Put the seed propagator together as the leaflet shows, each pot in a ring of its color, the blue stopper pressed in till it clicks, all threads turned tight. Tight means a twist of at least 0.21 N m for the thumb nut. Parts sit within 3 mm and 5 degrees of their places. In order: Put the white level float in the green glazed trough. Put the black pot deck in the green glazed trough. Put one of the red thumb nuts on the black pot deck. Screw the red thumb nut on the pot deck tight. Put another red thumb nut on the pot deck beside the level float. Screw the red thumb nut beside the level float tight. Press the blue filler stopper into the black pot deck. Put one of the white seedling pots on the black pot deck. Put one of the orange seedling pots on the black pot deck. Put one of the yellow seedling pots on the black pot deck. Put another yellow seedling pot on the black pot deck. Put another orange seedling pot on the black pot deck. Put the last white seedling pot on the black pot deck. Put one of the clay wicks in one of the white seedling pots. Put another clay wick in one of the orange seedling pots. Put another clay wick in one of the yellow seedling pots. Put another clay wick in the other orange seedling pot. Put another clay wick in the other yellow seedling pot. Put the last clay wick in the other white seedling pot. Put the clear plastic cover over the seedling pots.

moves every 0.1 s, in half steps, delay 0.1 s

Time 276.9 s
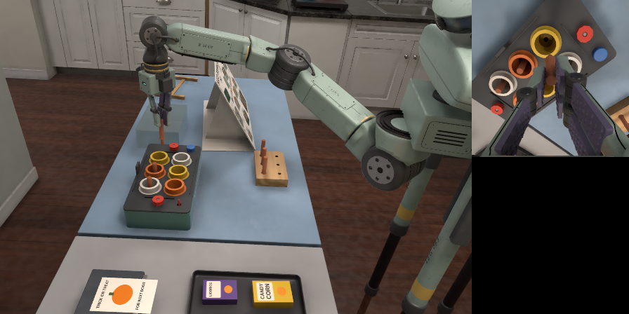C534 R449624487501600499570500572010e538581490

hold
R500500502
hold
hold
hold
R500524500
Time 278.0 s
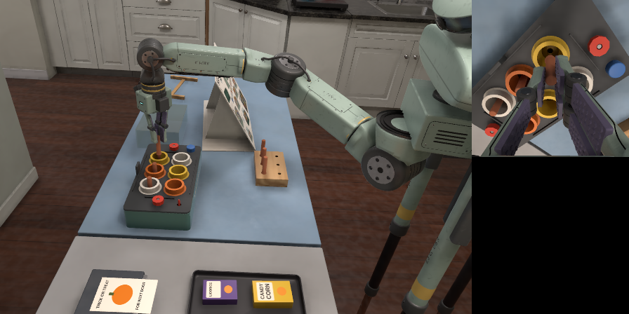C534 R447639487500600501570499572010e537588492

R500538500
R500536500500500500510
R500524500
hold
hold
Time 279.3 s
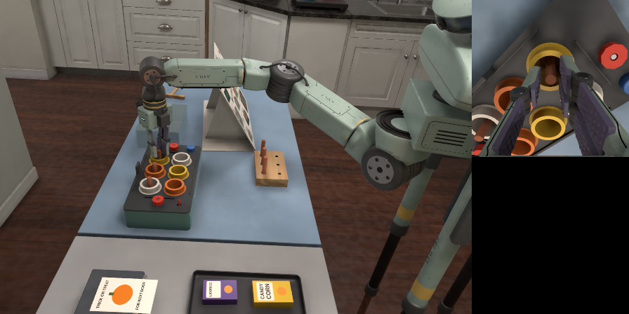C534 R447648487500600501570499571020e537592494

R547458499
R572472502
R592484500
R604492501
R610496500
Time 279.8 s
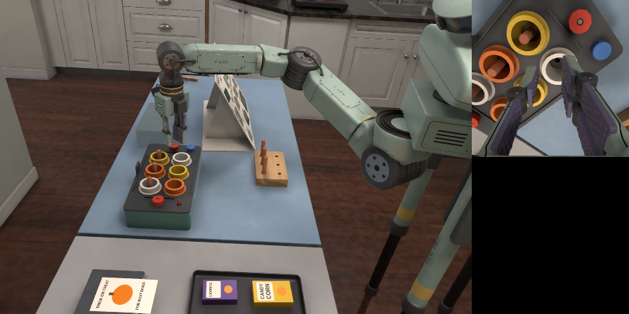C534 R462638487499600500570500572027e551585502

R608500500e596492540
R608500500
R610500500
R608500499e595512526
R608500499e593532526
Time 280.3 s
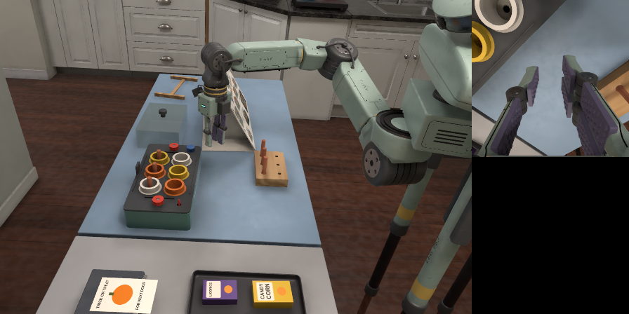C534 R492638487499600501570500572027e579581512

R610500500e595528517
R611500502
R606500501
R584500499
R561500500
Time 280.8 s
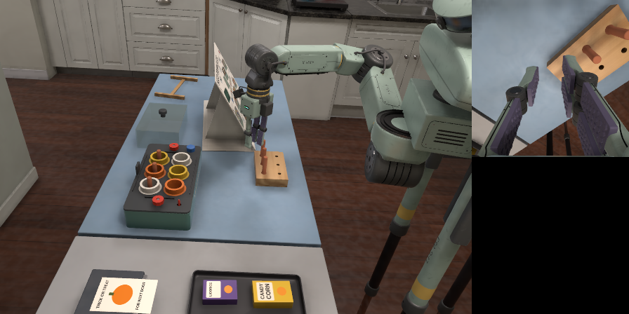C534 R521637487499600500570501571027e607586516

R533502500
hold
R500500500
R500500500
hold
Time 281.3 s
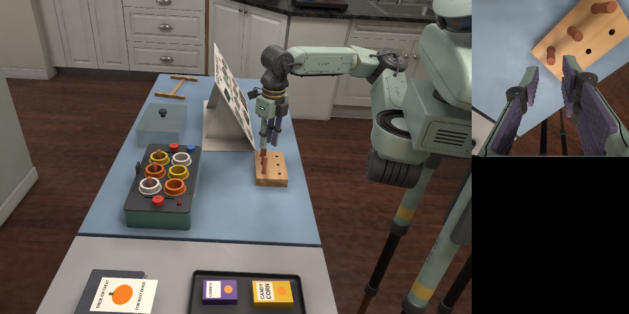C534 R529637487500600500570500572027e615587515

hold
R500516500
R500532500
R500548500
R500554500
R502546500
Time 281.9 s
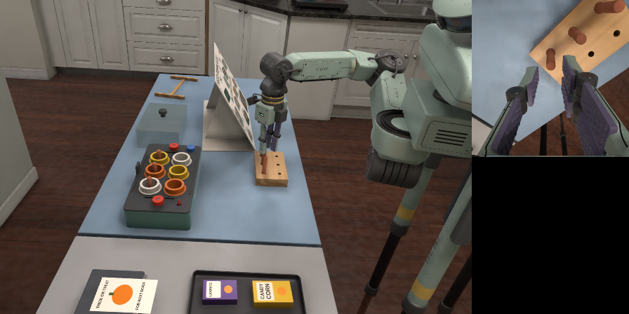C534 R529644487500600500570500571027e615590516

R500534500500498500481
R500520500
R500508500
hold
hold
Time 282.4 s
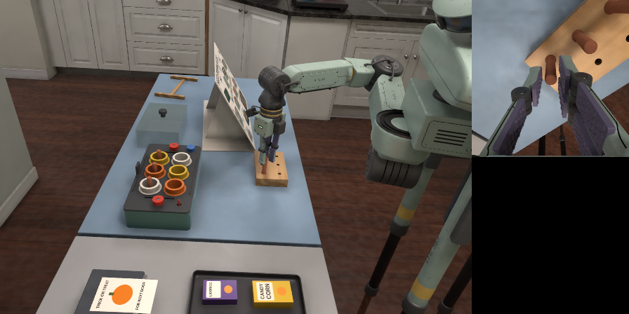C534 R529652487500600500569500572015e614593517

R500500500
hold
R500500500500500500496
R500500500500500500504
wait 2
R500476500
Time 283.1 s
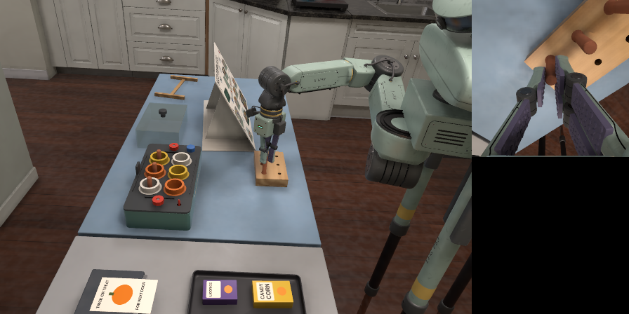C534 R529652487500600500569500572010e615593517

R498452498
R488444492
R473448485
R450458475
R429464463
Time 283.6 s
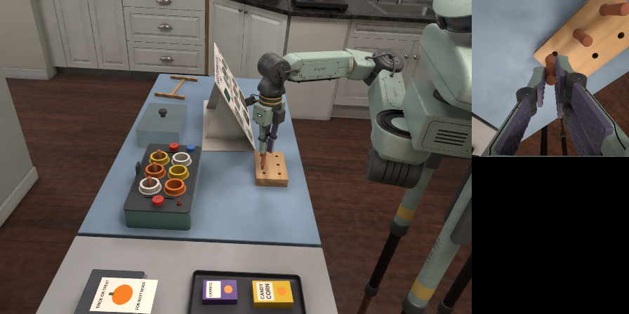C534 R526641486500600500569500572010e611588516

R418474456
R413480454
R411482453e397486486
R411482453500498502500
R411484453
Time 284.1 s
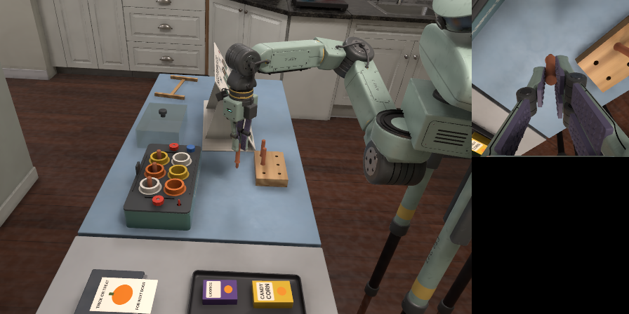C534 R504634474501600500569500572010e585581513

R408484451
R411484453
R411482455
R411482455
R416486456
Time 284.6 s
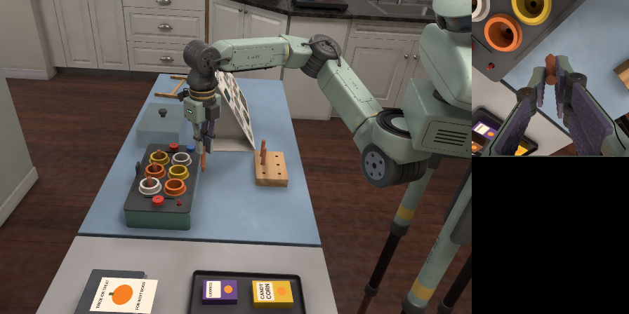C534 R480629461501600500569499573010e559577503

R432488465
R450490475
R473496487500498502500
hold
R500500502500500502500
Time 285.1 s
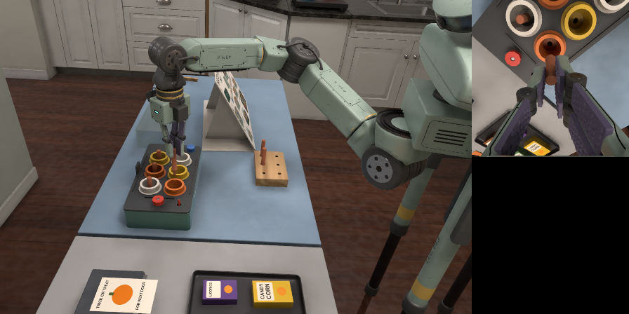C534 R464626452501600500568499573010e543577493

hold
hold
hold
R500524498
R500548498502500500500
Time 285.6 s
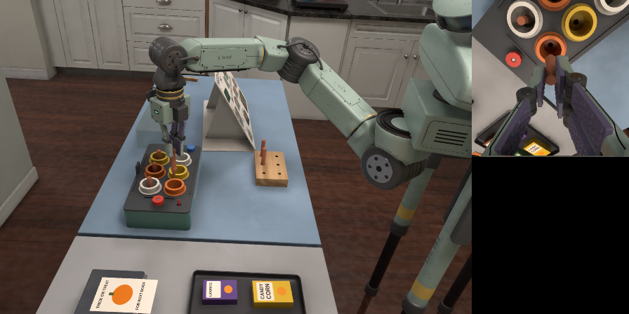C534 R464626452500600500568500573010e543577493

R500568500
R500574500
R500562500
R500548500
R500538500
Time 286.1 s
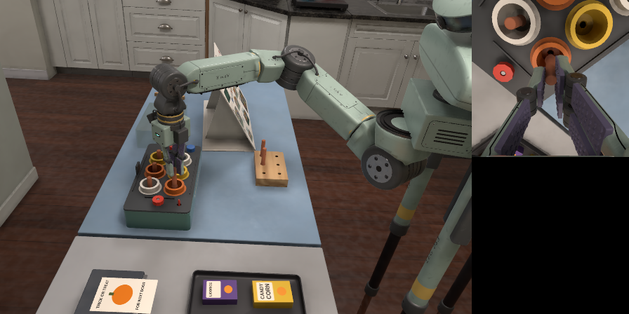C534 R463642452500600501568499573010e542584496

R500536500500500500510
R500524500
hold
hold
R500500500
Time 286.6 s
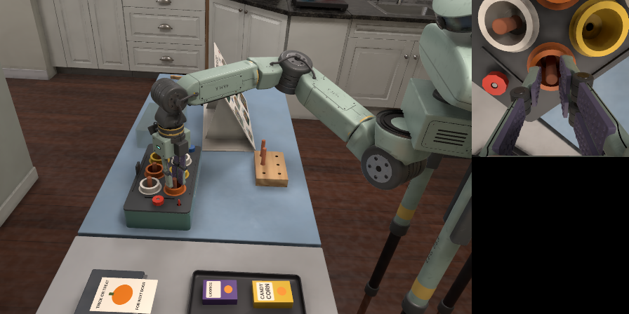C534 R463650452500600501568499573021e542587497

hold
hold
R500476500
R505454503498500500506
R519450512
R536456527
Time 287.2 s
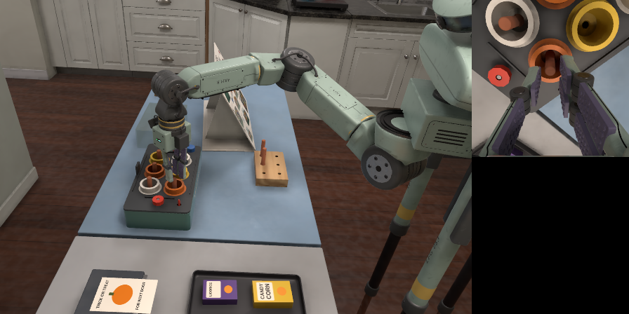C534 R464643453500600500568500573023e543585496

R557470541e558488535
R574484554
R581494559500502498500
R586498562
R588500562
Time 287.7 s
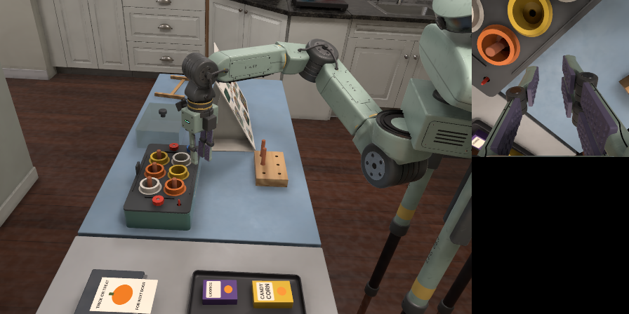C534 R483638466500600500569500573027e560581506

R586500562500502498500
R588500564
R586500562
R588500564
R586500562500502498500
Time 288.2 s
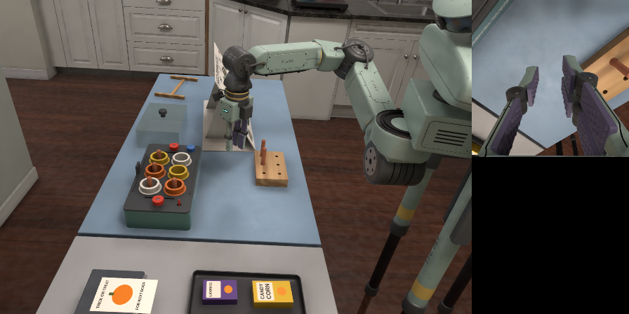C534 R506637483500600500569500572027e588582514

R586500562e599522504
R581500559
R570500551
R548500535
R524502518
